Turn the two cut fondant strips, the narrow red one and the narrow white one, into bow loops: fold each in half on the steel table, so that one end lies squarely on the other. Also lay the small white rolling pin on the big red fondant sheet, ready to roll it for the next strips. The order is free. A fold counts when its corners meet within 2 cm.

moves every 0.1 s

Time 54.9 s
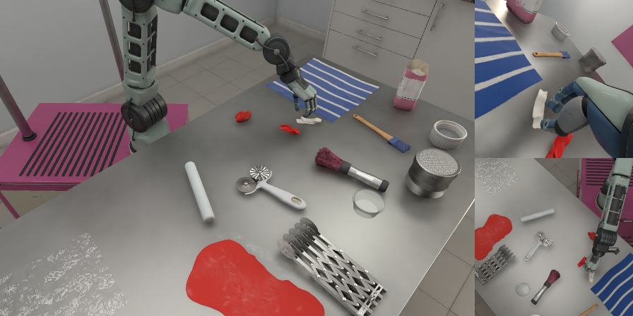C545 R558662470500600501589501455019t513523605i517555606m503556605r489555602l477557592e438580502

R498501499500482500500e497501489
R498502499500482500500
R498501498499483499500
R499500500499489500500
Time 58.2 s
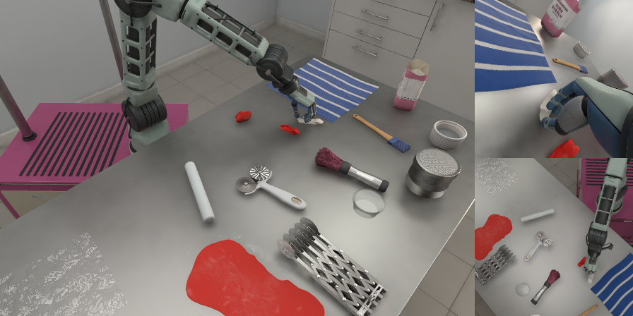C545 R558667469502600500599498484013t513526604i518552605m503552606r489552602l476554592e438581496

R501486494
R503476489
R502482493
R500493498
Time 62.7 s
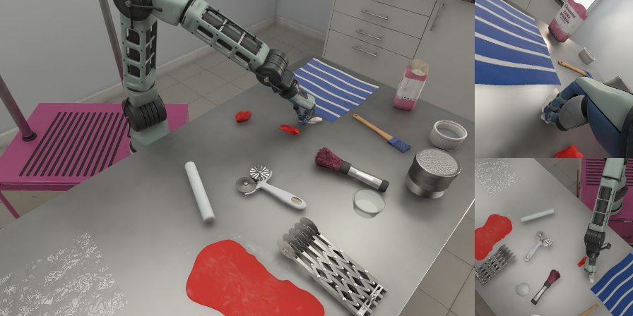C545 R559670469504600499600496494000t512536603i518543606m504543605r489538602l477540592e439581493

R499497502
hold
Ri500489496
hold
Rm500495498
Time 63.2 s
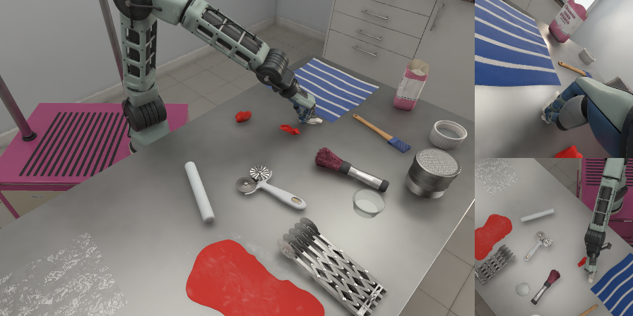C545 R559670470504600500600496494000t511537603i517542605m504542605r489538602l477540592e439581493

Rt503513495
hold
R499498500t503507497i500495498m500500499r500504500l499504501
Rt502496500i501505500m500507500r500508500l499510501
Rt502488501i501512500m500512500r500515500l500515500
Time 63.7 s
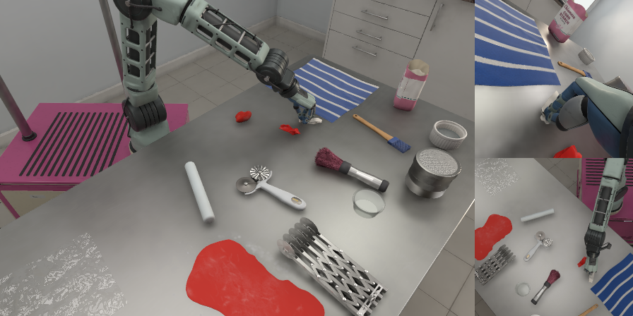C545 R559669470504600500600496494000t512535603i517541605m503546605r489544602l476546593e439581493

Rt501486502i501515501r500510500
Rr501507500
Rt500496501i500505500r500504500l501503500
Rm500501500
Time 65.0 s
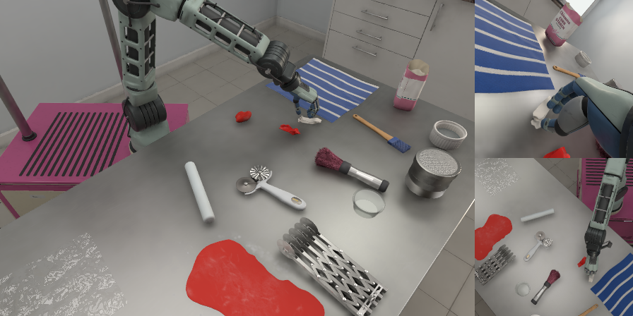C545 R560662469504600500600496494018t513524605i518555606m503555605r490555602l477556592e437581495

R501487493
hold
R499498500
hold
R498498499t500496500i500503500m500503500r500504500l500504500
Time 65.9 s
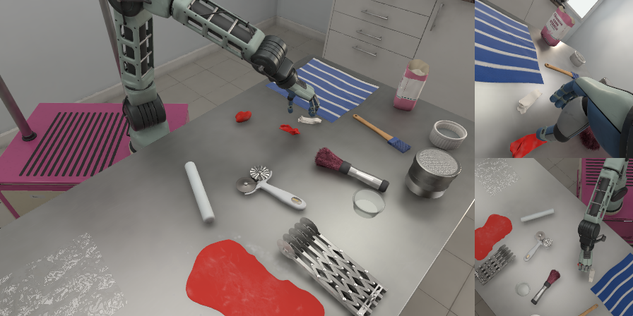C545 R553655460503600500600497498052t513507605i518573606m503570606r490572602l476574592e433580496

R466480470500494500500i500504499l501505498
R464485469500494501500
R463492467500494501500
R463498467500494501500
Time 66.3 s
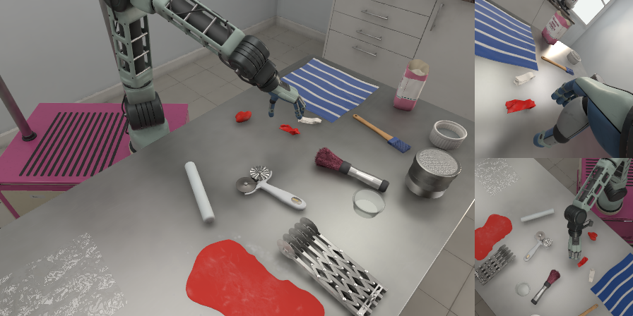C545 R538648446503600500600497507062t512502605i518576605m503576606r490577602l478576591e428579500

R463501467500494501500
R462502466500494501500
R463502467500494500500
R462502466500494500500
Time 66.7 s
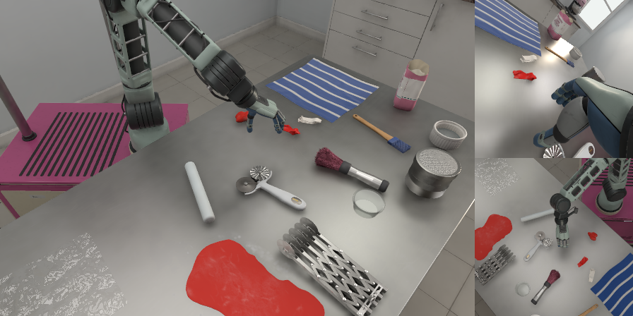C545 R522650431502600500599498517062t512502605i518577605m503576606r490577602l478576591e426579497

R463502467500494501500
R463502466500493501500
R463501466500493501500e494503479
R462501467500494501500e492504478
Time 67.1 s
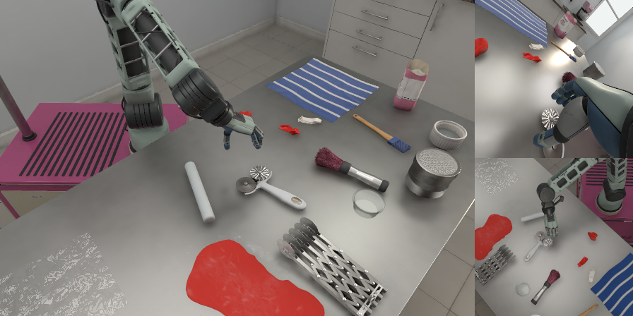C545 R506651416501600500596499527062t512502605i518577605m503576606r490577602l478576591e424580490

R462502466500494501500
R463502467500494501500
R463502467500494501500
R466501470500494500500
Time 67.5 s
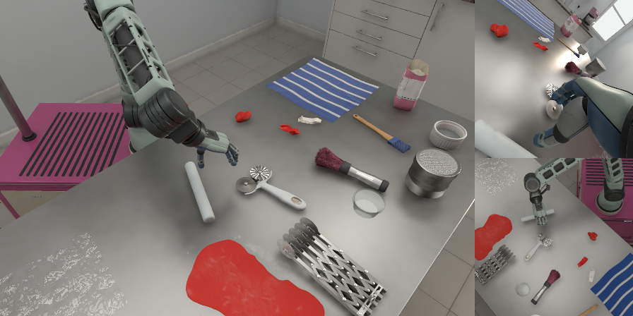C545 R490652401500600500594500535062t512502605i518577605m503576606r490577602l478576591e421582480

R471501475500495500500
R479501482500496501500
R488500490
hold
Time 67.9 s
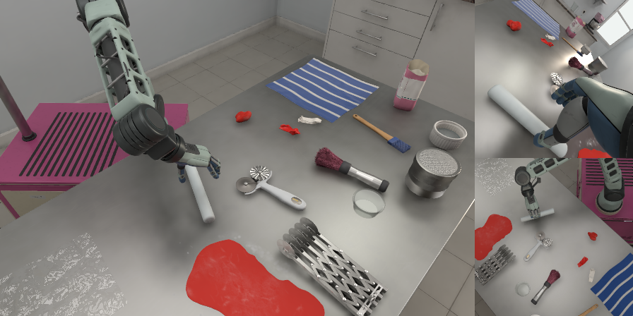C545 R480653392500600500591500541062t512502605i518577605m503576606r490577602l478576591e419584473

hold
hold
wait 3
R500498502
hold
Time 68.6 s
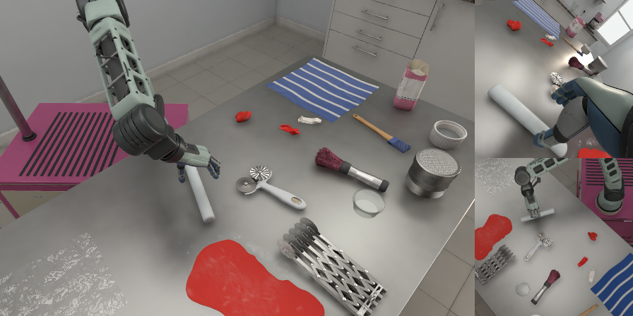C545 R480653392500600500591500541062t512502605i518577605m503576606r490577602l478576591e419584473

hold
hold
R498518503t500504500i500494501m500495500r500496500l499495500
R498535505
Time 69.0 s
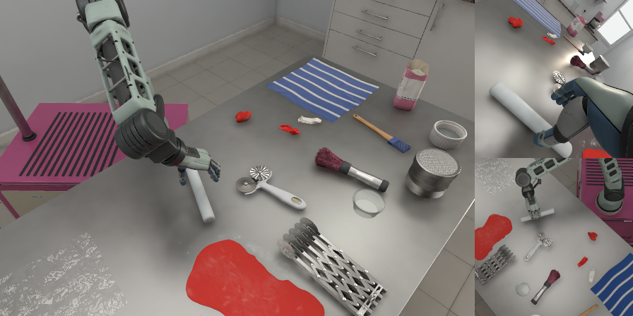C545 R480659393500600500591500541057t513504605i518574606m503574606r490575602l477573592e419584473

R499532504i500495500m500495500r500496500l500495500
R499521503t500503500i500497500m500495500r500495500l500495500
R499514502t500503500i500497500m500495500r500495500l500494500
R499509501t500503500i500496500m500494500r500495500l500495500
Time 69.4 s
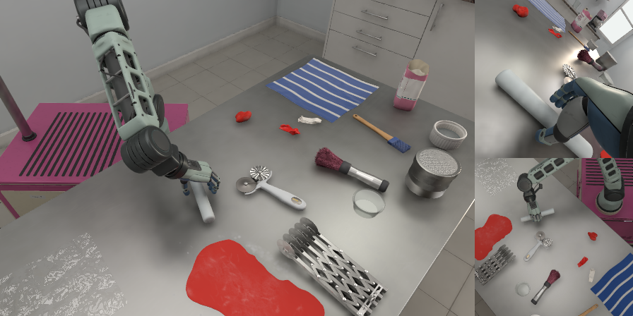C545 R480668393500600500591500541048t513507605i518569606m503567606r490569602l477566592e419585470

R499504501t500504500i500496500m500494500r500495500l500495500
R499500501t500504500i500495500m500494500r500495500l500494500
Rt500504500i500495500m500494500r500495500l500495500
Rt500505500i500494500m500494500r500495500l500495500
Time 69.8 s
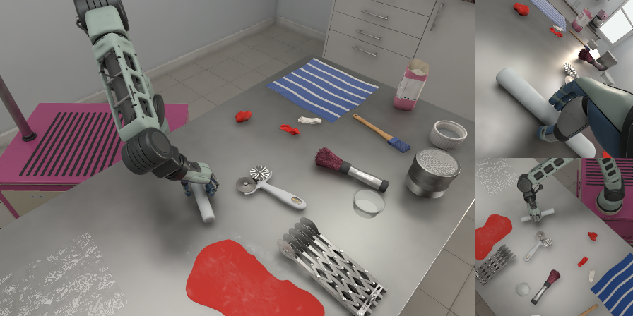C545 R480669393500600500591500541037t513512605i518563606m503560606r490563602l477560592e419585470

Rt500505500i500494500m500494500r500495500l500495500
Rt500505500i500494500m500494500r500494500l500495500
Rt500505500i500493500m500494500r500494500l500495500
Rt500503500i500493500m500499500r500494500l500495500
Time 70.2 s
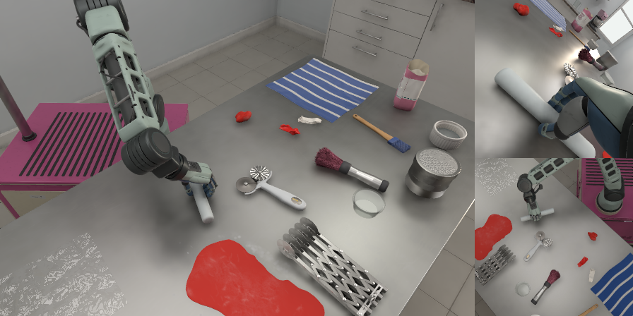C545 R480669393500600500591500541027t513516605i518555606m503554606r490556602l477553592e419585470

Ri500497499m500498499r500494500l500495500
Rt501511498i500495498m500496498r500493500
Rt501520495i500491497m500494498
R499498501t502526492i499488496m500493497r500496498
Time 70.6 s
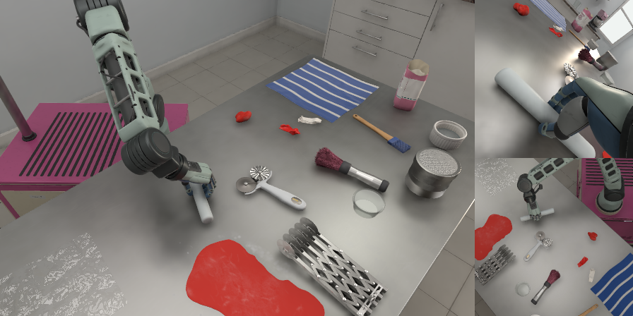C545 R480669393500600500591500541024t513517605i518554605m503553606r489552603l477549592e419585470

R499493501r500494498
R500486501t501524493
R501476499r501496498
R502468495i500487496r501495498
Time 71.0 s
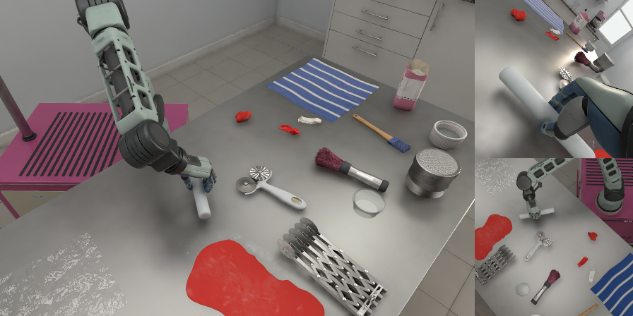C545 R481662392500600500591500541024t514518605i517555605m503553605r489551602l477549592e419585471

R504465490
R505468487t499524493r501497499
R503481492
hold
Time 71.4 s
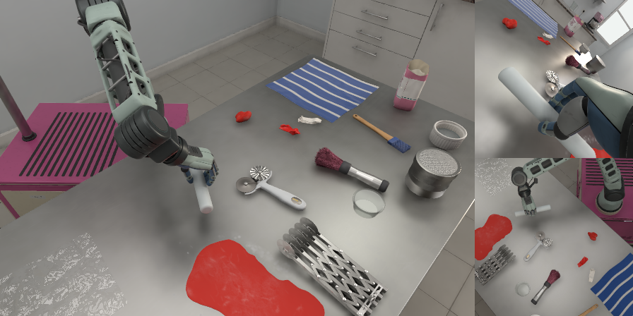C545 R482651388500600500591500541024t514518605i517555606m503553605r490551602l477549592e420586469

hold
hold
Rt498523493
hold
R499498500
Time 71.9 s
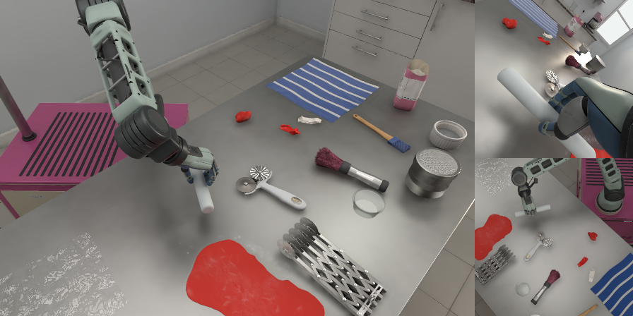C545 R482651388500600500591500541024t513518605i517555606m503553605r490551603l477549592e420586470

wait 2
R499499501
hold
R499498500500501500500
R502498494500508500500
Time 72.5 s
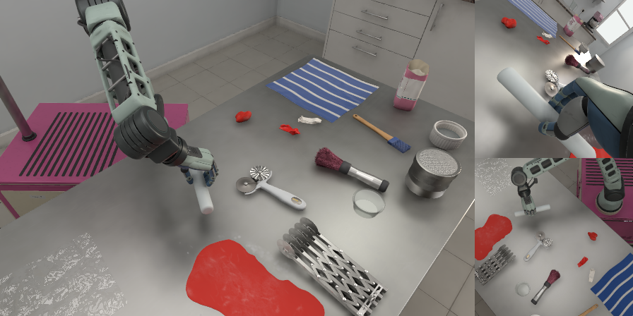C545 R482651387500600500592500539024t513518605i517554605m503553605r490551603l477549592e420586469

R505498488500515500500t498523493
R506498485499518500500
R507498485499519499500
R507498485500519499500e499500500
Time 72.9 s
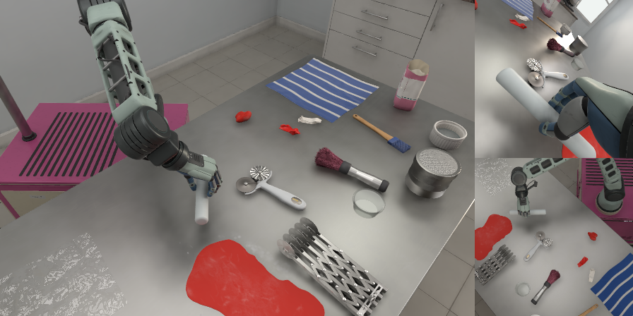C545 R486651380500600500599500512024t512517605i517554605m503553605r490552603l477549592e421586469

R507498485500518500500
R506498485499518500500
R507498486499518500500
R506498485499518500500
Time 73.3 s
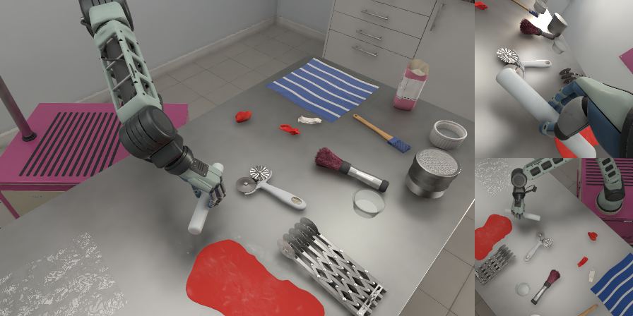C545 R489651373500600500599500484024t512517605i517554605m503553605r490552603l477549592e422586469

R506498485500518500500
R506498485500519500500
R507498485499518500500
R507498485499518500500
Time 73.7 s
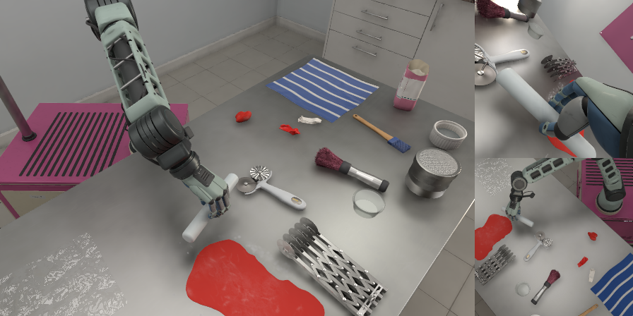C545 R492651366500600500591500457024t512517605i517554605m503553605r490552603l477549592e425586469

R506498485499519500500
R506498485499519500500
R506498485500518500500t498524493i500488496m501494498r500495498
R507498485500518500500
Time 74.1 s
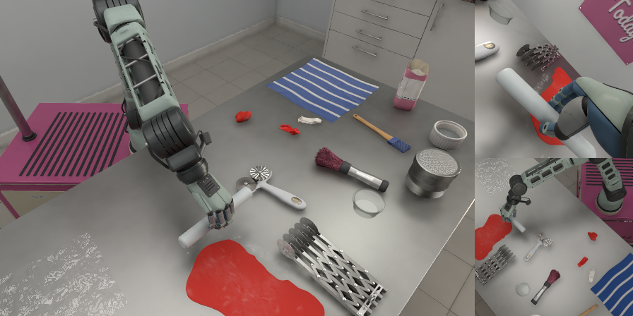C545 R495651359500600501575501433024t512517605i517554605m503554606r489552603l477549592e430587468

R507497485499518500500
R506497485499518500500
R506498485500518500500
R507498485500518500500
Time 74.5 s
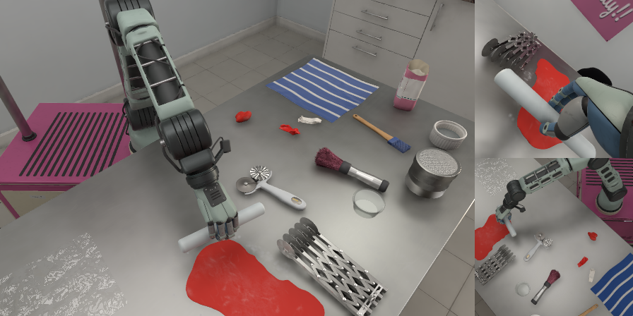C545 R499651352500600501553501415024t511517605i517554605m503554606r489552603l477549592e437589466

R507498485499518500500
R506498485499518500500
R506497485500519500500
R507498485500519500500t500524493
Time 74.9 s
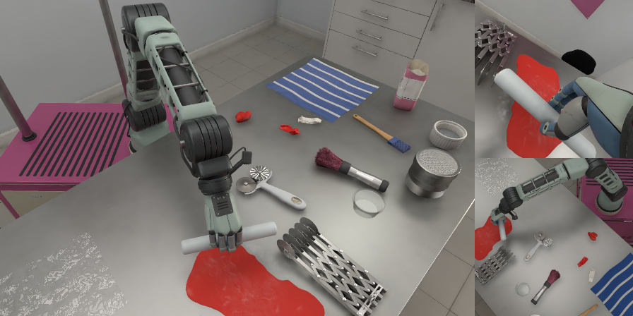C545 R502651345500600501527501404024t511517605i517554605m503554606r489552603l477549592e447592464

R506498485499518500500
R506498485499518500500
R506499485500518500500
R507502483500517500500
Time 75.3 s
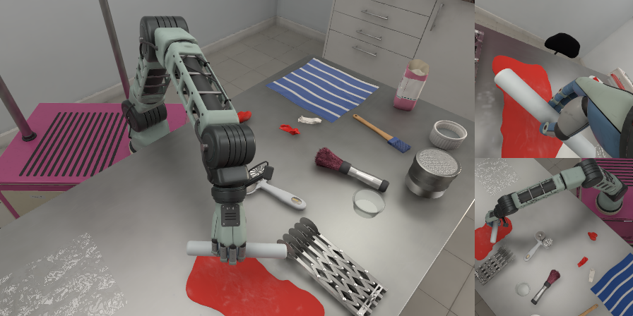C545 R505651337500600500500500400024t512517605i517554605m503554606r489552603l477549592e458598460

R508509481500515500500
R510521479500509500500
R509530479
R505529485
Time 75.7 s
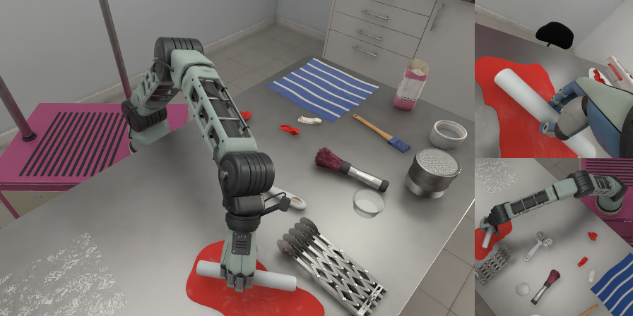C545 R510662328500600501489501401024t512518605i517554605m503554606r489552603l477549592e467608451

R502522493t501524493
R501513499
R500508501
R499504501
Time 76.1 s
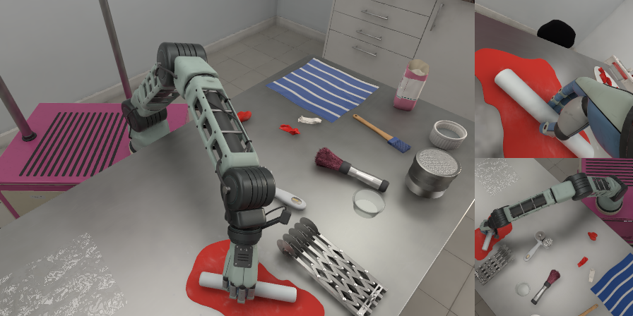C545 R510668327500600500489500401023t512518605i518554605m503554606r489552602l477549592e469611449

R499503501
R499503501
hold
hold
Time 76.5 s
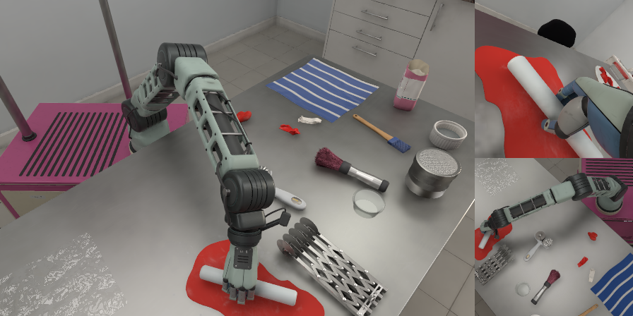C545 R510670327500600500489500401004t512531602i517547603m504549604r490549601l477549592e469611449

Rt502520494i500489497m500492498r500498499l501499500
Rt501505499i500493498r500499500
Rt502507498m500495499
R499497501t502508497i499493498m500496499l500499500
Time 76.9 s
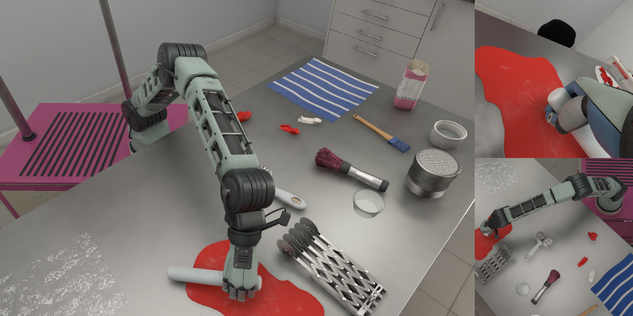C545 R510670327500600500489500401000t512537600i518544603m504543603r490547601l477549592e469611449

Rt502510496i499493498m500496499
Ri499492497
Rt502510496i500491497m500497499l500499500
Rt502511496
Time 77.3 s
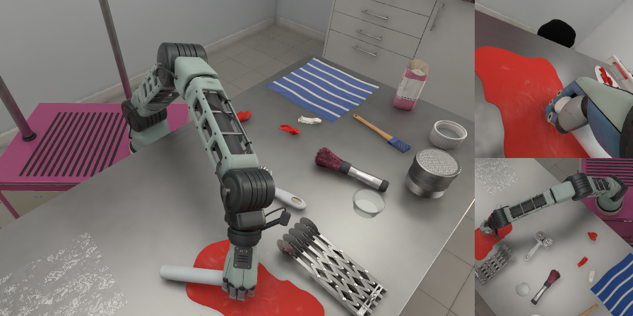C545 R510669327500600500489500401000t512537601i518543604m503541603r490547601l477549592e469611449

Rm501496499
Rt501506498i499496498m500498500
R499497501t500500499i499500500m500501500l500501500
R499496501t500499500i500502500m500502500r500502500l500502500
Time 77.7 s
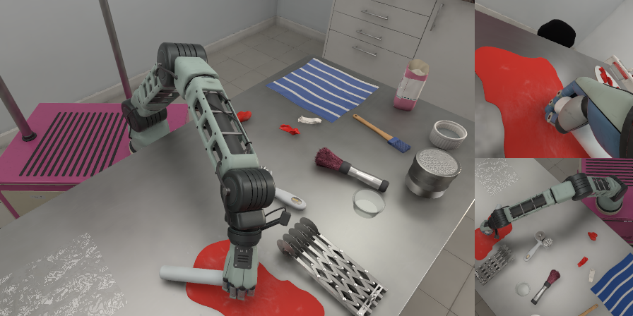C545 R510669327500600500489500401000t512535601i518544604m503542604r490547601l477549592e469611449

Rt500498500i500503500m500504500r500503500l500502500
Rt500497500i500504500m500504500r500505500l500504500
Rt500490501i500510500m499510500r500508501l500509500
Rt500476502i500517501m500520501r500514501l500513500
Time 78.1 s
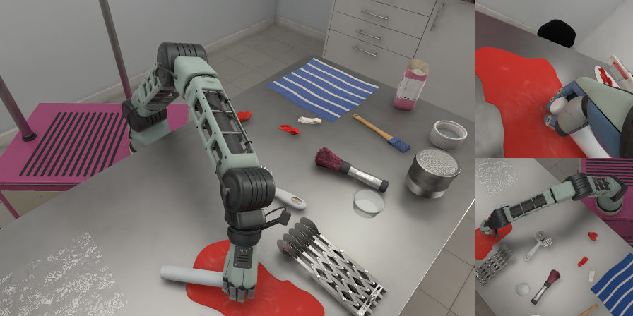C545 R510669327500600500489500401010t512528602i518552604m503550604r490554602l477556592e469611449

Rt501467502i500523502m500523502r500519501l500523499
Rt501469500i500521501m500523501r500515501l499520498
Rt500486500r500513500l500512498
Rt499499500m500507500r500508500
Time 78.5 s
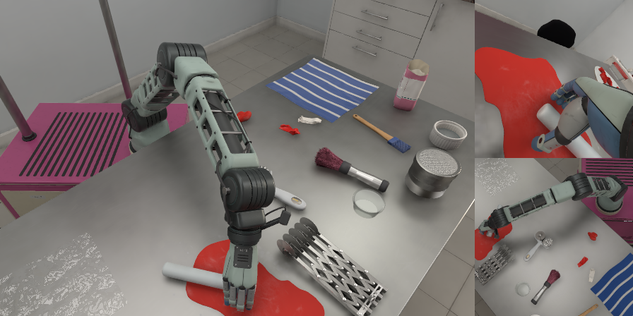C545 R510669327500600500489500401066t513497604i518575606m503576605r490574603l477577591e469611449

Rt500505501
hold
Rt500502500
R498495501
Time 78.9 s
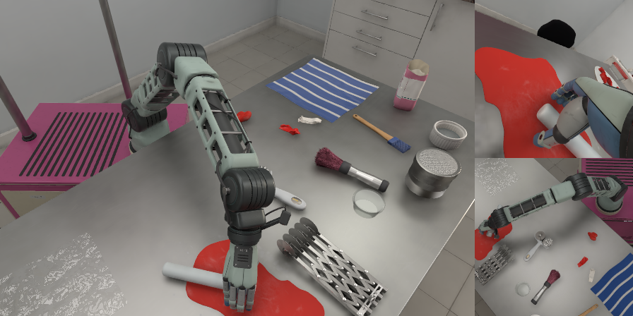C545 R510669327500600500489500401062t513502604i518576606m503576605r490577603l477578591e469611449

R497489501
R491479502
R483468504
R473469506
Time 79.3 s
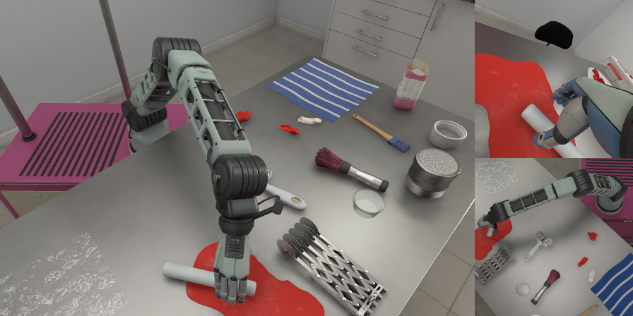C545 R505659328500600500489500401062t513502604i518576606m503576605r490577603l477578591e466608451

R461480508
R459491508
R466493507
R479496505
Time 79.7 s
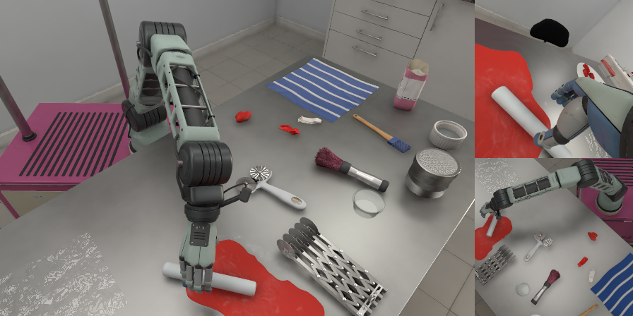C545 R490655331500600500489500401062t513502604i518576606m503576605r490577603l477578591e457600456

R489497503
hold
hold
hold
R502514504500503500500t500506500i500496500m500495500r500496500l500495501e503501500
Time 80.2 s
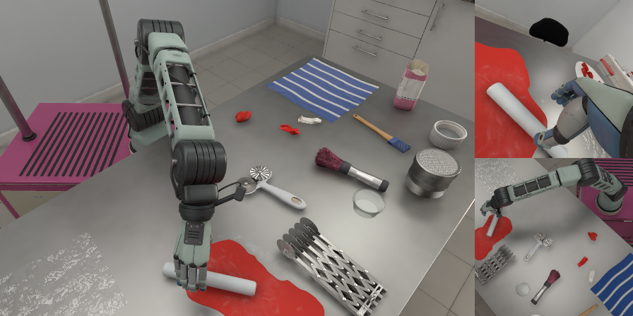C545 R488655331500600500489500401062t513502604i518576606m503576605r490577603l477578591e456599457

R505528506500505500500
R504527505t500506500i500496500m500495500r500496500l500495501
R500518502t500505500i500496500m500495500r500496500l500494500
R499512501t500505500i500496500m500495500r500496500
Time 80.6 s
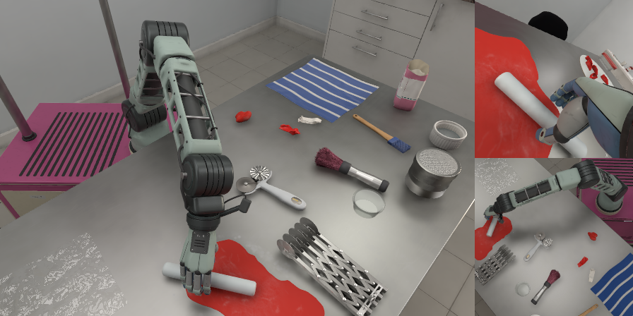C545 R490666332500600500485500401049t513509604i518571606m503570605r490572603l477571592e459600457

R499508501t500505500i500496500m500495500r500496500l500496500
R499503501499501500500t500504500i500496500m500495500r500495500l500495500
Rt500504500i500495500m500495500r500495500l500495500
R499498501500500500500t500504500i500495500m500495500r500495500l500495500
